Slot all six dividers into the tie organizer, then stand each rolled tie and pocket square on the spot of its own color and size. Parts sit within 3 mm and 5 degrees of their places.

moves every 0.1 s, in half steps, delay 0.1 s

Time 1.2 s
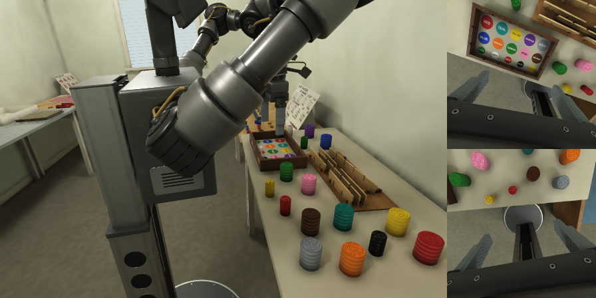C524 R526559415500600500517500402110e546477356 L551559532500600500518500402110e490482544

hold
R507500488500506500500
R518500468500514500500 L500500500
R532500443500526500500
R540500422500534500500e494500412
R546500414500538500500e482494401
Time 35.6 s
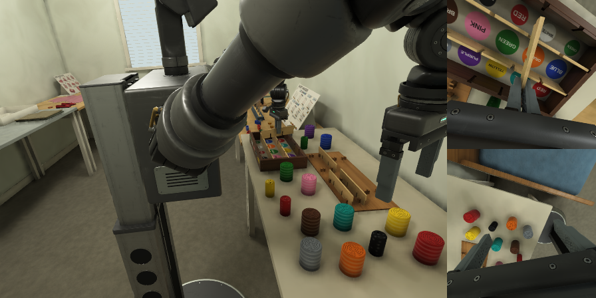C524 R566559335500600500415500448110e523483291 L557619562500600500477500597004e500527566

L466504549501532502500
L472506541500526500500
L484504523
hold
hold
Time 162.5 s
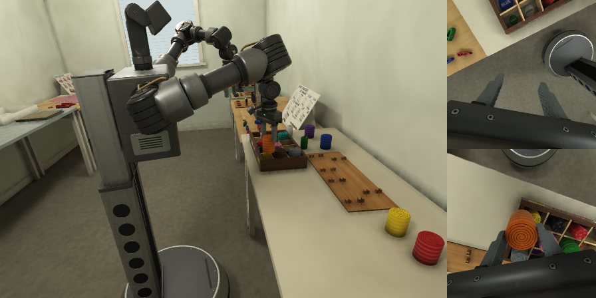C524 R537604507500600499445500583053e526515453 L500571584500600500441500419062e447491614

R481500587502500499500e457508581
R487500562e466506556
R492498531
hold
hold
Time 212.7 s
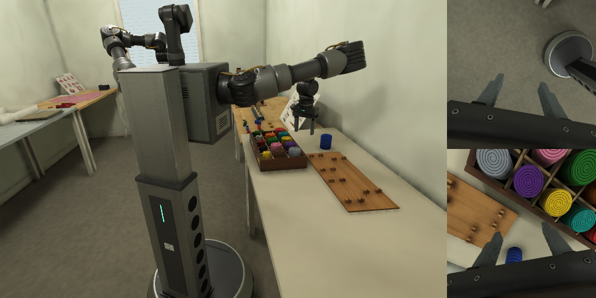C524 R591612539500600500426500568070e604523484 L410571620500600500528500404062e353491596

R596500545
R596502545
R593508542
R584514538e487502558
R555528526
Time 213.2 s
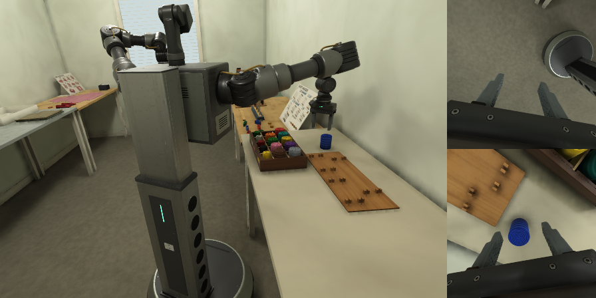C524 R615613550500600500426500568070e602524495 L410571620500600500528500404062e353491596

R525536514
R505530503
hold
hold
hold
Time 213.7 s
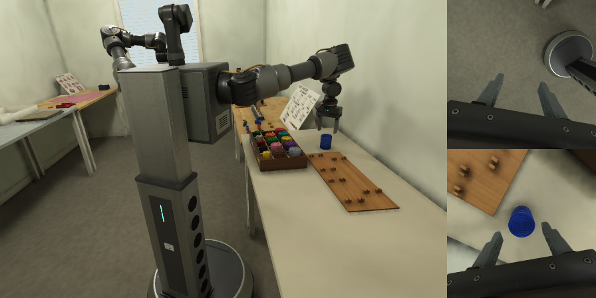C524 R620618553500600500426500568070e601527499 L410571620500600500528500404062e353491596

hold
hold
R500518500
R500536500
R500544500
R502540499e503534503
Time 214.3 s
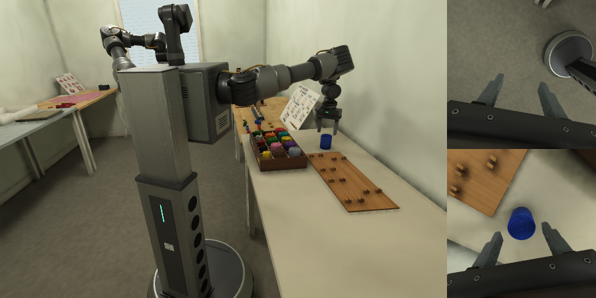C524 R620623553500600500426500568070e602530500 L410571620500600500528500404062e353491596

R500528500e502530501
R500514500
R500504500
hold
R500500500500500500479
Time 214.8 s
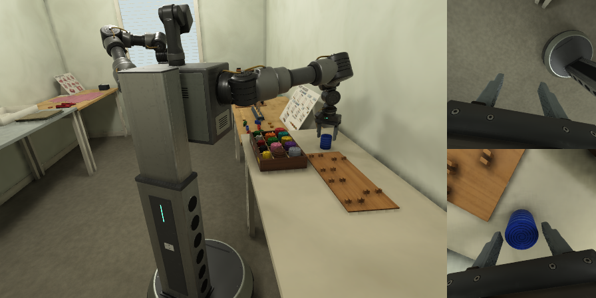C524 R620628553500600500426500568070e602534500 L410571620500600500528500404062e353491596

R500500500
hold
hold
hold
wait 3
R500478500
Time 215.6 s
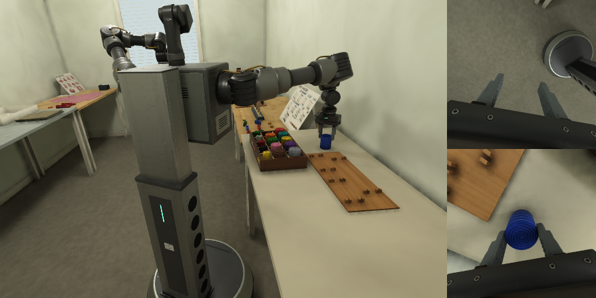C524 R620628553500600500426500568053e602534500 L410571620500600500528500404062e353491596

R496452501
R481426506
R462416513
R438422524
R420440531e485454521
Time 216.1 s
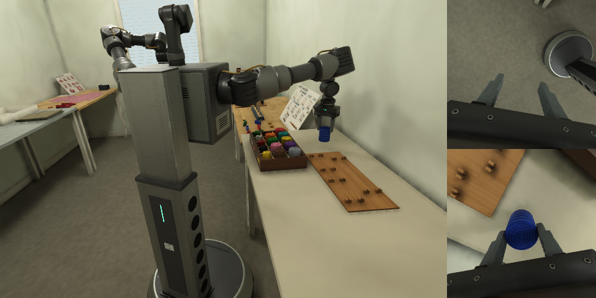C524 R615613555501600500426500568053e601525498 L410571620500600500528500404062e354491596

R406460535499500502500e482456530
R398476537e481468535
R396490538
R398494537
R398498537
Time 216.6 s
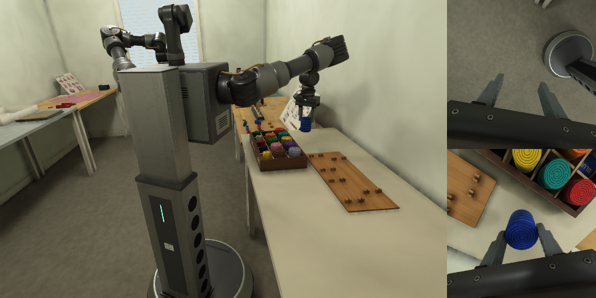C524 R591605564500600500426500568053e596518508 L410571620500600500528500404062e353491596

R396500538e467478557
R396500538e458472564
R397498540
R398498537
R404500536
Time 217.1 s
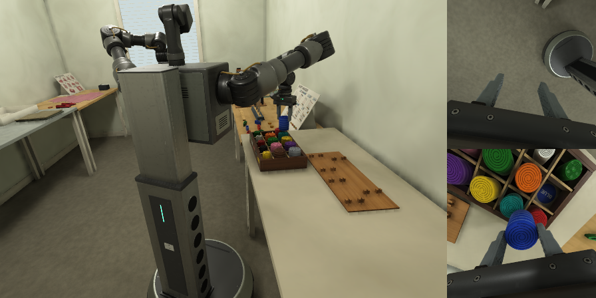C524 R564605574500600500426500568053e587515523 L410571620500600500528500404062e354491596

R421500529
R445500520
R472498510
R490500503
hold
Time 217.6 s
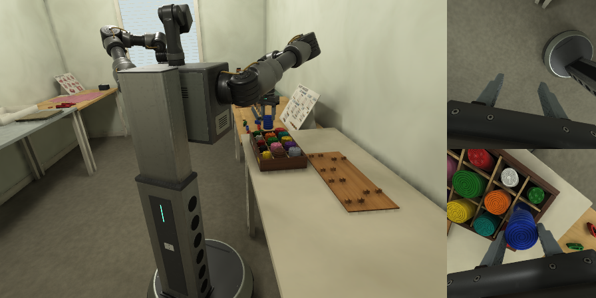C524 R549605579500600500426500568053e580515531 L410571620500600500528500404062e353491596

hold
hold
R500520500
R499544498
R499568498e500538515
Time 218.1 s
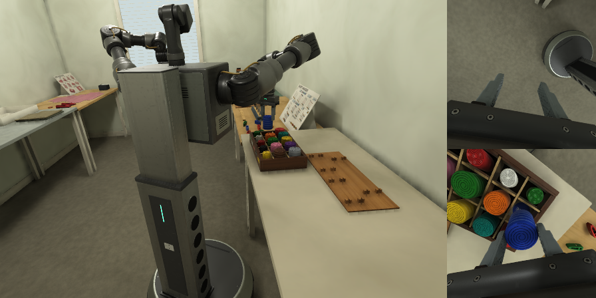C524 R549608579500600500426500568053e581518532 L410571620500600500528500404062e353491596

R500578500
R500568500
R499550498
R500528500
R500514500500500500510
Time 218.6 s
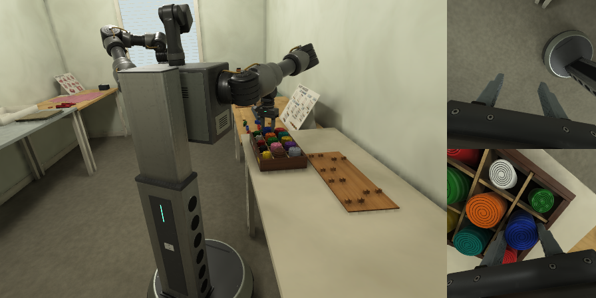C524 R549624579500600500426500568053e581527535 L410571620500600500528500404062e353491596

R500504500500500500509
hold
hold
hold
hold
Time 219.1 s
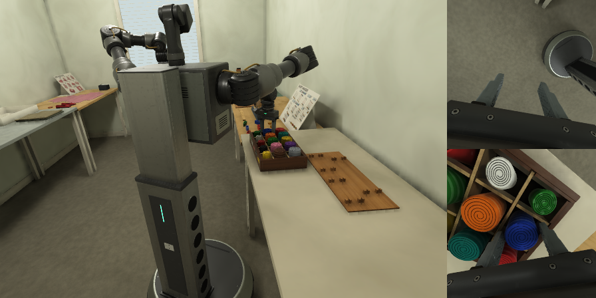C524 R549625579500600500426500568062e581528536 L410571620500600500528500404062e353491596

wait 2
R500478500
R502454499501500498500
R501426496
R499410490500500500500
R498402480e502432470
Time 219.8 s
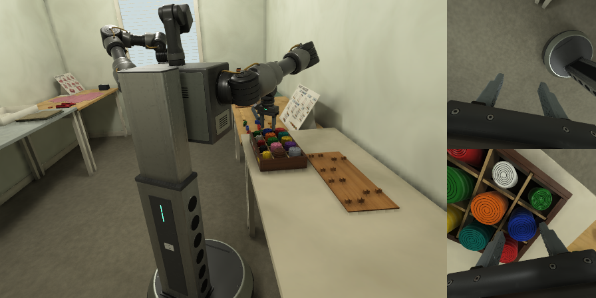C524 R549615579501600501426500568062e581519532 L410571620500600500528500404062e353491596

R497402468500500500540e504426462
R496412449500500500540e503422451
R493426431498500501540e508430441
R493446417498500501530e519452436
R493462410e525470437
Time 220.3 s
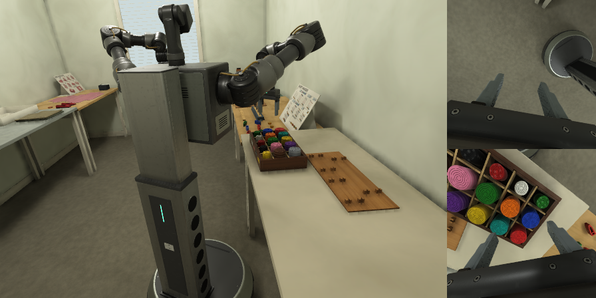C524 R548592567501600501426500568101e584502519 L410571620500600500528500404062e353491596

R495482424
R496494443
R496500470
R497500490
hold
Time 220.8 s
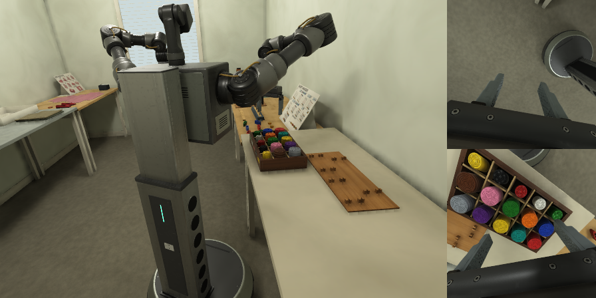C524 R547589552500600501426500568110e588500511 L410571620500600500528500404062e353491596

hold
hold
hold
hold
hold
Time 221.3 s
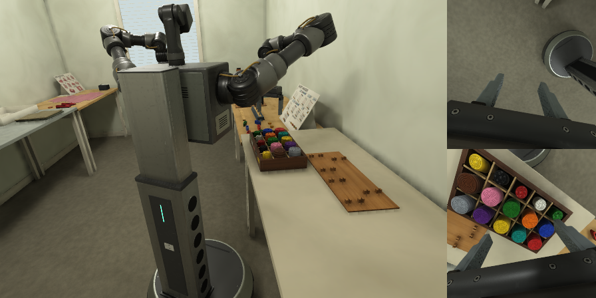C524 R546589552500600500426500568110e587500511 L410571620500600500528500404062e353491596

hold
hold
hold
hold
hold
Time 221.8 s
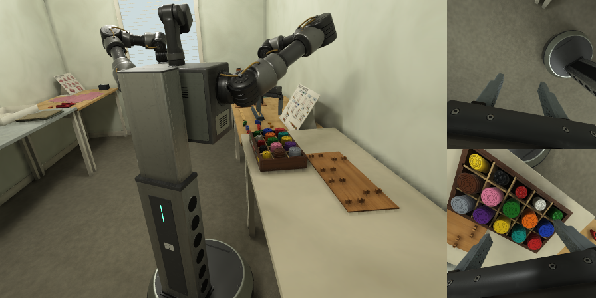C524 R546589552500600500426500568110e587500511 L410571620500600500528500404062e353491596

done
